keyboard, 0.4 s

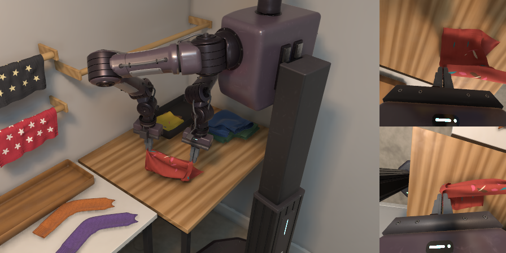R 38 882 1122, -14 99 -6, -92 -11 37, 3. L -146 881 1196, -1 100 8, 93 4 -37, 2. Base. Camera 1822, 1 54 84, 100 -3 0

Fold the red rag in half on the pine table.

R> d12 f25 w42 z3 L> d15 f26 w51 e1 x2
